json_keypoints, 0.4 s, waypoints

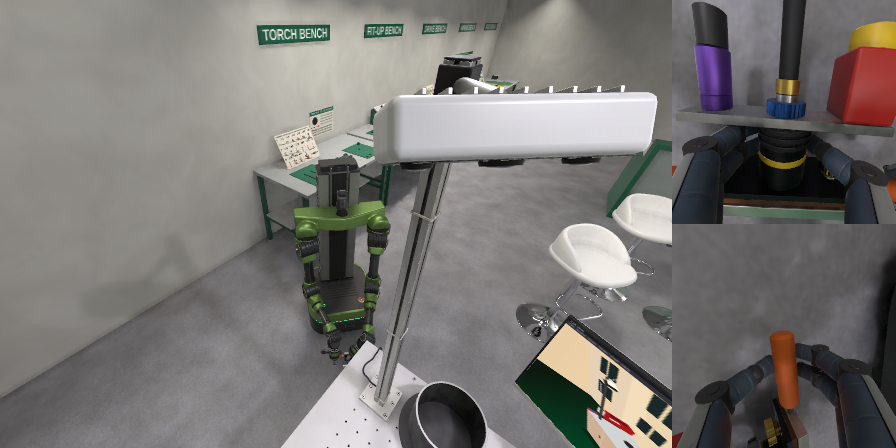R 418 -112 56, -29 5 -96, -95 12 29, 16, tips 0 -16 144, 12 17 146, -12 18 146. L 484 17 59, 12 0 -99, -14 -99 -2, 39, tips 0 28 144, 12 -29 147, -12 -28 146. Base. Camera 1374 -301 1866, -79 16 -59, 19 98 1
{"right": {"points": [451.9, -117.8, 171.0, 434.8, -114.2, 50.9, 400.4, -109.6, 61.4], "thumb": [0.0, -16.0, 144.5], "index": [11.5, 17.3, 145.6], "middle": [-11.5, 17.5, 146.2]}, "left": {"points": [469.1, 16.6, 177.8, 479.8, -12.8, 58.2, 487.8, 45.9, 59.2], "thumb": [0.0, 27.7, 144.2], "index": [11.5, -29.4, 146.7], "middle": [-11.5, -27.8, 146.3]}, "base": [0.0, 0.0, 0.000]}

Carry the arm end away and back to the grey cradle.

{"right": {"points": [445.4, -118.0, 176.4, 426.8, -113.2, 57.5, 406.1, -110.6, 62.8], "thumb": [0.0, 13.7, 126.8], "index": [11.5, -7.4, 134.5], "middle": [-11.5, -9.1, 133.9]}, "left": {"points": [463.4, 16.8, 190.5, 480.5, -5.9, 71.8, 486.4, 38.0, 72.5], "thumb": [0.0, -3.5, 130.4], "index": [11.5, -3.0, 137.8], "middle": [-11.5, -1.0, 137.2]}, "base": [0.0, -0.1, 0.000]}
